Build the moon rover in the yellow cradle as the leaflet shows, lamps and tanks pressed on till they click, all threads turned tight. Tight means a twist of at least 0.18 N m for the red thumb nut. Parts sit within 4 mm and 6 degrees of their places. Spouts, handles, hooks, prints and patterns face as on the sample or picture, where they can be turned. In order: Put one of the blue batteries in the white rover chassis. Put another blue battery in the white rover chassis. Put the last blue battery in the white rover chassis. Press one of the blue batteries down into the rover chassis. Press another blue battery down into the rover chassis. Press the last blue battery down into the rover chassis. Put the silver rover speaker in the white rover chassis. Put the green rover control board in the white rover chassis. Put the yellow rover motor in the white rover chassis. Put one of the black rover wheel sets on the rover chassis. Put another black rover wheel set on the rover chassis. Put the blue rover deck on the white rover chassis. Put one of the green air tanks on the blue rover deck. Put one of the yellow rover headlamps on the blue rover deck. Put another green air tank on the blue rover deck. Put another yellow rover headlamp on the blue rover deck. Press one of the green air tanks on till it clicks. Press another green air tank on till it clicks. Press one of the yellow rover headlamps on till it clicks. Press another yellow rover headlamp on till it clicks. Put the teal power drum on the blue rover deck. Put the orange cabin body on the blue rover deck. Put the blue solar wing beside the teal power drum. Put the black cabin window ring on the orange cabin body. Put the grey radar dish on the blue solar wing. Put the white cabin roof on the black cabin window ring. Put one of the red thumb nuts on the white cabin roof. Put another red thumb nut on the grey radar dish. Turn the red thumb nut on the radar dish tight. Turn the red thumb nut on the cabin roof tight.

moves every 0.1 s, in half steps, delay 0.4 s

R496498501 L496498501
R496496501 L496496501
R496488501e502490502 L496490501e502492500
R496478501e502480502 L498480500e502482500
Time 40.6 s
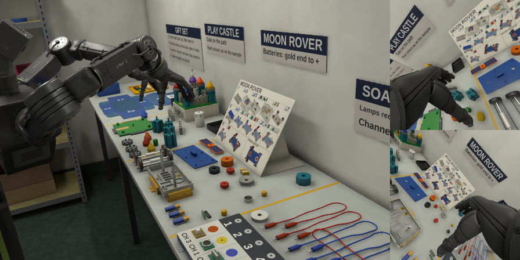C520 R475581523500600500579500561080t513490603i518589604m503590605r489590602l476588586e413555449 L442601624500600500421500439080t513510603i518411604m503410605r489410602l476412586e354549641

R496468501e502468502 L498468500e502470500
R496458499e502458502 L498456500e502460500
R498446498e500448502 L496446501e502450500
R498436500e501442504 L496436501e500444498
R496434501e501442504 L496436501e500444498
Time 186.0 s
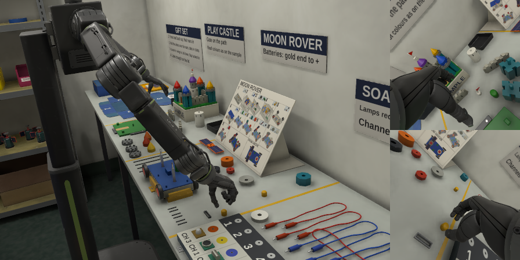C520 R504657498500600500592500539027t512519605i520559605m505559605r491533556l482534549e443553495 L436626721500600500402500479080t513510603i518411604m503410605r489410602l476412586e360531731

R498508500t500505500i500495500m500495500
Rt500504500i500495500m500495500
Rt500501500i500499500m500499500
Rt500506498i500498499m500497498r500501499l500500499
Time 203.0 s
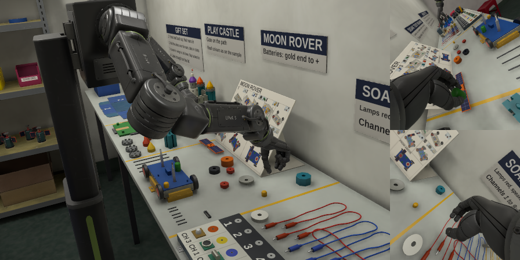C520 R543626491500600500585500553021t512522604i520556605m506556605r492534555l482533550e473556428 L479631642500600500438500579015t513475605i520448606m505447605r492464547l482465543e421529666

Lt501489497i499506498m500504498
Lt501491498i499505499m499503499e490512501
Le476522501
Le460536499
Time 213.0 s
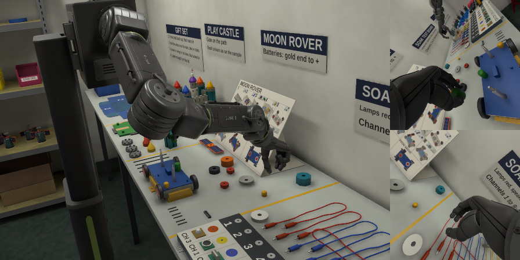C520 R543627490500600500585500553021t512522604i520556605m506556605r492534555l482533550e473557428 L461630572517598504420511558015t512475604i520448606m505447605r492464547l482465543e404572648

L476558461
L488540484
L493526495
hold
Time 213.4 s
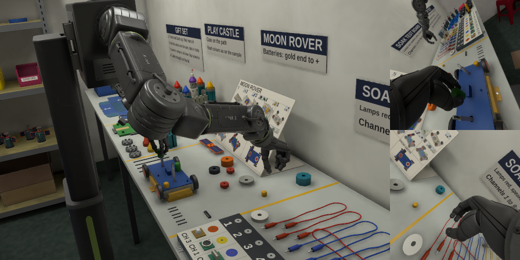C520 R543627490500600500585500553021t512522604i520556605m506556605r492534555l482533550e473557428 L451638553503600501421501561015t512475604i520448606m505447605r492464547l482465543e407583637

L498506500
hold
hold
hold
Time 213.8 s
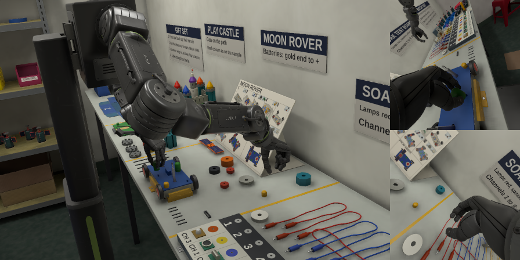C520 R543627490500600500585500553021t512522604i520556605m506556605r492534555l482533550e473557428 L449645550500600501421499561015t512475604i520448606m505447605r492464547l482465543e407585634

L501506496496500503500
L505514493492500503500
L505520493
L501520496494500501500
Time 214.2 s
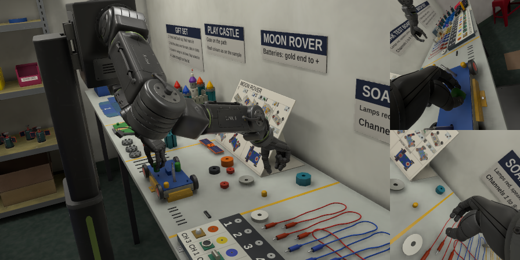C520 R543627490500600500585500553021t512522604i520556605m506556605r492534555l482533550e473557428 L449645550500600501421500561015t512475604i520448606m505447605r492464547l482465543e407585634

L498518498
L498512500
hold
Lt501491498i499506498m500504499
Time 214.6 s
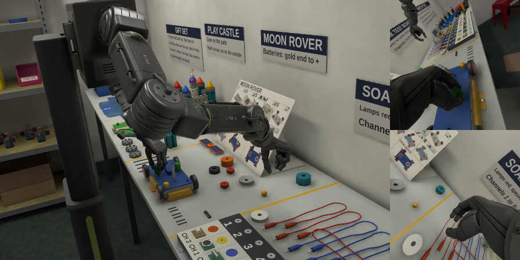C520 R543627490500600500585500553021t512522604i520556605m506556605r492534555l482533550e473557428 L450648549498600497421500561015t512475604i520448606m505447605r492464547l482465543e408586633

Lt500497500i500502500m500501500
Lt500501500i500499500m500499500
Lt500501500i500498500
Lt500501500i500498500m500498500
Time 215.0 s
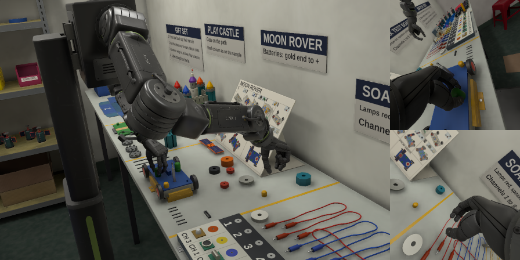C520 R543627490500600500585500553021t512522604i520556605m506556605r492534555l482533550e473557428 L450649548498600497421501561015t512475604i520448606m505447605r492464547l482465543e408586633

Lt500502500i500497500m500497500
Lt500503500i500497500m500497500
Li500496500r500500501l500501501
Lt500501500r500501504l500500502
Lm500499500r500501503l500501503
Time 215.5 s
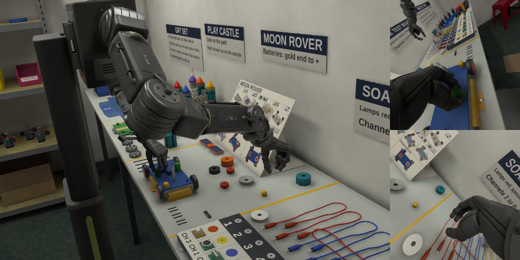C520 R543627490500600500585500553021t512522604i520556605m506556605r492534555l482533550e473557428 L450649548498600497421501561020t512478604i520446606m505444605r492464547l482465543e408586633

Lr500501505l500501505
Lr500501504
Lr500501504l500501503
Ll500501502
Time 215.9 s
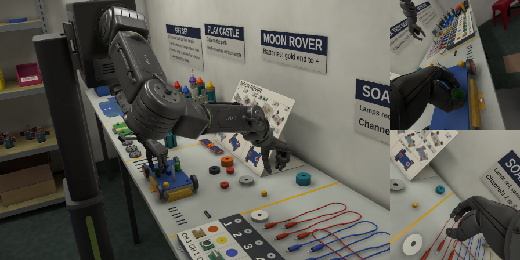C520 R543627490500600500585500553021t512522604i520556605m506556605r492534555l482533550e473557428 L450649548498600497421501561025t512480604i520442606m505442605r492465550l482465545e408586633

hold
Li500500499
hold
R497502506500496500500t500497500i500503500m500503500 L496486503
R496508513500490500500 L497464506
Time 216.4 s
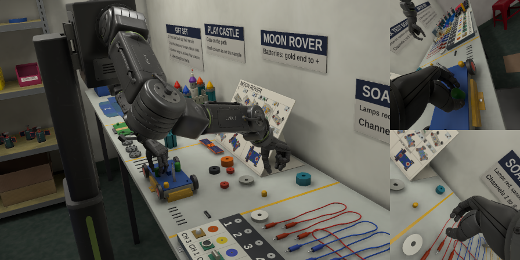C520 R543627490500600500585500553021t512522604i520556605m506556605r492534555l482533550e473557428 L450649548498600497421501561025t512480604i520442606m505442605r492466555l482467550e408586633

R495520525500480500500t500497500 L501438524500502500500
R495530537500470500500 L507418552500506500500
R494538545500460500500i500501500 L513418583500508500500
R493542549500456500500 L517432609502510500500e505408596
R493544551500456500500 L521450626502512500500
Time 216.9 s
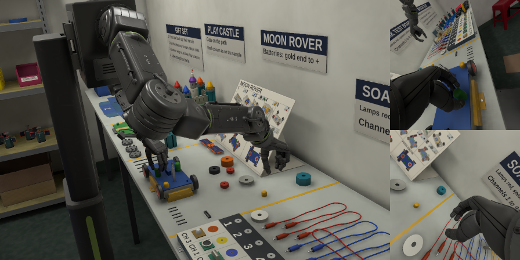C520 R542628492500600500582500557027t512520604i520559605m506559605r492534555l482533550e475557429 L450645550498600497421501561025t512480604i520442605m505442605r492466555l482467550e407584635

R493544553500456500500 L520464634502514500500
R493544553502456500500 L521472638502514500500
R493542551502454500500 L521476638500512500500
R493542551500454498500 L523478640500512500500
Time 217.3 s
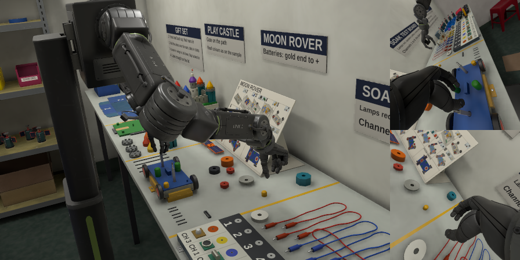C520 R542635500500600500566500575028t512519604i520560605m506559605r492534555l482533550e480561433 L453633565498600497424500566025t512480604i520442605m505442605r492466555l482467550e408571649

R493544551500454498500 L523478640500512498500
R493546551500456500500 L523478640502512498500
R493546551500456500500 L525478640502512498500
R494544545502460500500 L525478640502510500500
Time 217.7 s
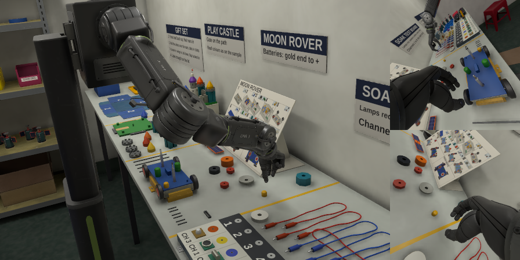C520 R541643508500600500545500589028t512519604i520560605m506559605r492534555l482533550e485566440 L457629588498600498430500572025t512480604i520442605m505442605r492466555l482467550e405551661

R495540535502470500500 L525478640502510500500
R495532521500480498500 L525476638502512498500
R495520511 L525476636500514498500
L525476636500514498500
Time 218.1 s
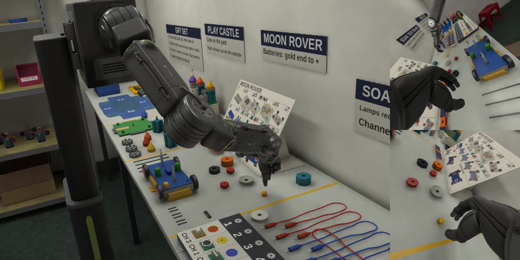C520 R540651517499600500521500598028t512519604i520560605m506559605r492534555l482533550e489573450 L461626612498600499436499577025t512480604i520442605m505442605r492466555l482467550e402536665

R498502500500498500500 L524480634500514498500
R500500500 L523486620500512498500
L517496595500510498500
L511504563
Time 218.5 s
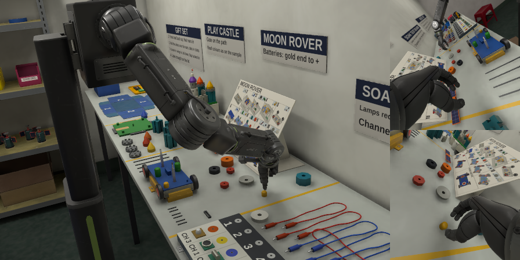C520 R540655520500600500512500599028t512519604i520560605m506559605r492534555l482533550e490576454 L466622635498600500441499581025t512480604i520442605m505442605r492466555l482467550e399532666

L505504534
hold
hold
hold
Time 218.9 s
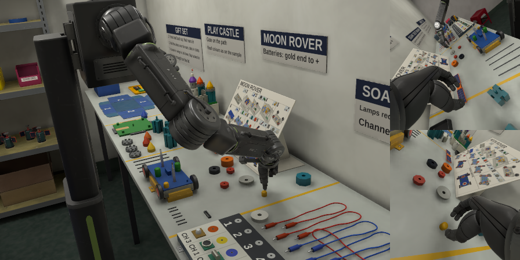C520 R540655520500600500512500599028t512519604i520560605m506559605r492534555l482533550e490576455 L470621653499600499446500584025t512480604i520442605m505442605r492466555l482467550e402532666

hold
hold
hold
hold
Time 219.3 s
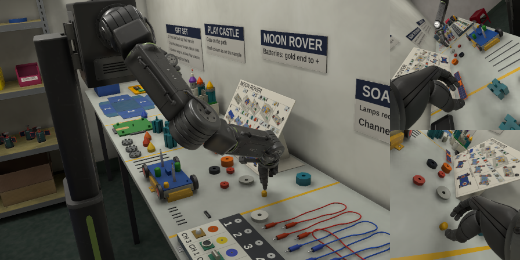C520 R540655520500600500512500599028t512519604i520560605m506559605r492534555l482533550e490576455 L470622655500600500446500584025t512480604i520442605m505442605r492466555l482467550e402533666

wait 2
R496514499
R496530501
R496540501
R498538500t500503500i500498500m500497500
R498528500t500505500i500492500m500495500
R498516498i500490500m500495500
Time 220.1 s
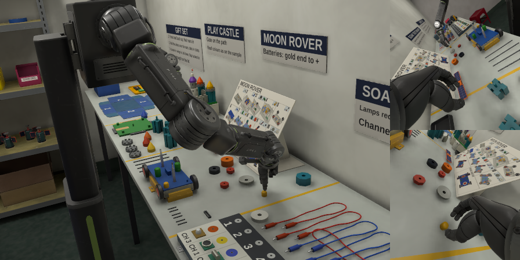C520 R540657520500600500512500599028t512519604i520560605m506559605r492534555l482533550e490577456 L470622655500600500446500584025t512480604i520442605m505442605r492466555l482467550e402533666

R498508498t500504500i500495500m500495500
Rt500504500i500496500m500495500
Rm500496500
Rt501500500i500499500m500499500
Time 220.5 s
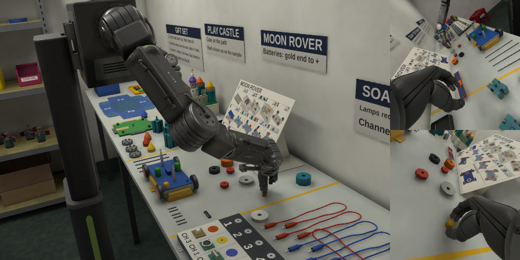C520 R540663521500600500512500599018t512523604i520553605m506555605r492534555l482533550e490579459 L470622655500600500446500584025t512480604i520442605m505442605r492466555l482467550e402533666

Rt501505498i500498499m500498498l500500499
Rt501511497i499496499m499496498r500500497l500500498
Rt501513496i499495498m499494497l501500498
Ri499494498l501500498
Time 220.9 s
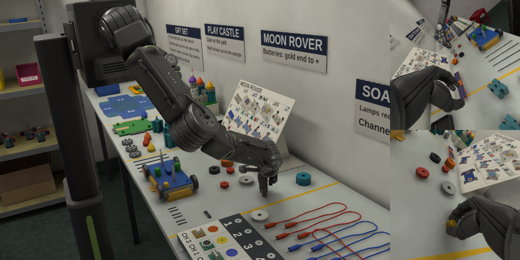C520 R540663520500600500512500599014t513525605i520551606m506552606r492534555l482533550e490580460 L470622655500600500446500584025t512480604i520442605m505442605r492466555l482467550e402533666

Ri499493498m500493498r499500498l501500498
Rr499500498
R492490499t500511497m500494498r500500498l500500498
R482474500500498500500i499494498r500500498l500500498
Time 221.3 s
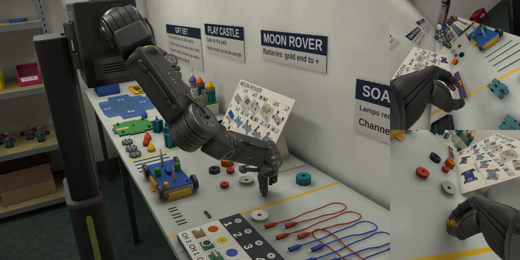C520 R540663520500600500512500599011t513527604i520550605m505551605r492534553l482533548e490580460 L470622655500600500446500584025t512480604i520442605m505442605r492466555l482467550e402533666

R458460506500496500500
R429448512500492500500r500500498l500500498
R403446517502488500500
R388448521502486500500
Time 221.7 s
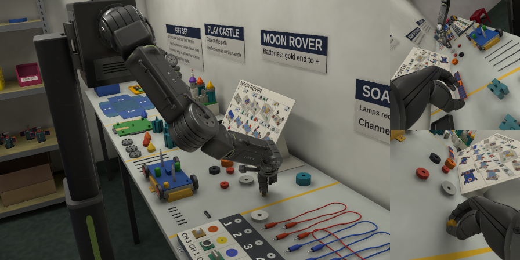C520 R539662520500600500512500599011t513527604i520550605m505551605r492534550l482533546e489579458 L470622655500600500446500584025t512480604i520442605m505442605r492466555l482467550e402533666

R380452525502486502500
R378454525500486502500i499495498m500495498r500501499l500501499
R378456523500486502500
R378456523500486500500t500511497
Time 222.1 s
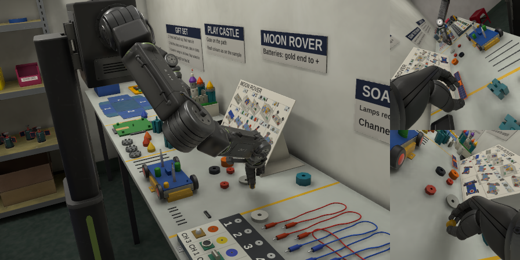C520 R525653523501600500506500600011t512527604i520549605m505551605r492534549l482533544e486574449 L470622655500600500446500584025t512480604i520442605m505442605r492466555l482467550e402533666

R376458523502486500500r500501499l500501500
R376460523502486502500
R378474523500486502500
R380496523500488502500
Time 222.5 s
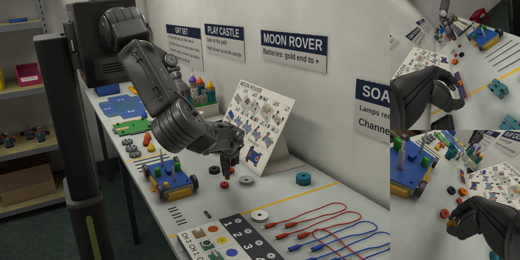C520 R505646528500600500498500600011t512527604i520549605m505551605r492535548l482534543e481572443 L470622655500600500446500584025t512480604i520442605m505442605r492466555l482467550e402533666

R402516520500490500500
R435530513
R466532505500496502500
R486524500
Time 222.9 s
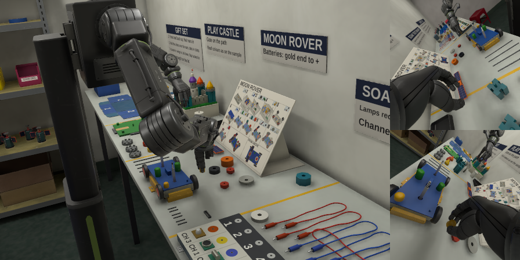C520 R485641532500600500490500600011t512526604i520549605m505551605r492535547l482535543e474574441 L470622655500600500446500584025t512480604i520442605m505442605r492466555l482467550e402533666

R494514499
L499498496
R498502498
R498502498
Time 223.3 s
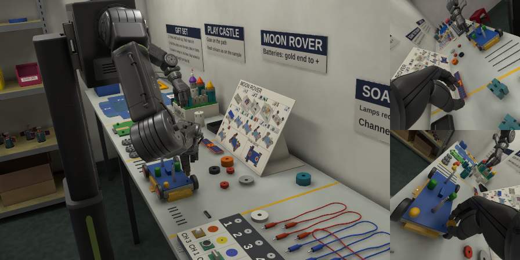C520 R477646534500600500487500599011t512526604i520549605m505551605r492535547l482535543e470577443 L470622655500600500446500584025t512480604i520442605m505442605r492466555l482467550e403533666

hold
hold
hold
R498510500
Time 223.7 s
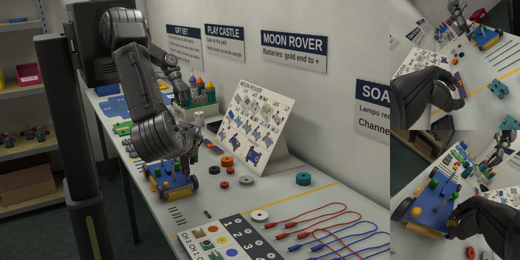C520 R477647534500600500487500599011t512526604i520549605m505551605r492535547l482535543e469577443 L470622655500600500446500584025t512480604i520442605m505442605r492466555l482467550e402533666

R496520503
R496522503
R498518500t502511496r499501500
R500512498
R500508498
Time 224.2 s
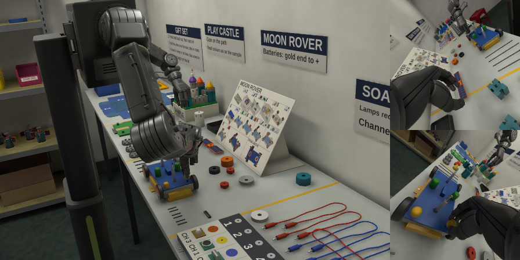C520 R476649534499600500487500599011t512526604i520549605m505551605r492535547l482535543e469578444 L470622655500600500446500584025t512480604i520442605m505442605r492466555l482467550e402533666

hold
Rt501508498i499496499m500496498
Rt500503500i500499500m500499500
Rt500499500i500501500m500501500
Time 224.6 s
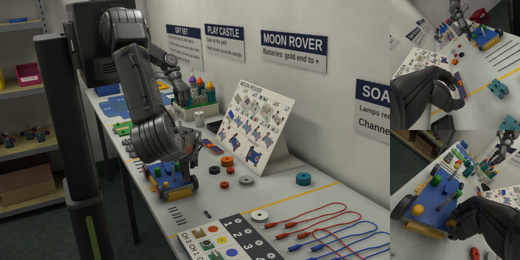C520 R476651535499600500487500599011t513527604i520550605m505551605r491536547l482535543e469579444 L470622655500600500446500584025t512480604i520442605m505442605r492466555l482467550e402533666

Rt500499500i500501500m500502500
Rt500498500i500502500m500502500
Rt500498500i500503500m500503500
Rt500498500
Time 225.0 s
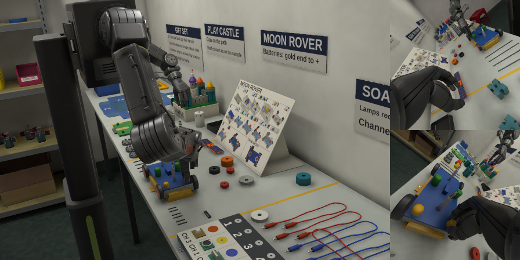C520 R476651535500600500487500599014t513525604i520551605m505552605r491536547l481535543e469579445 L470622655500600500446500584025t512480604i520442605m505442605r492466555l482467550e402533666

R498500498i500504500m500503500r500499502l500499502
Rr500498503l501498503
Rr500498506l500499502
Rl501498503
hold
Rr500500502l501499502
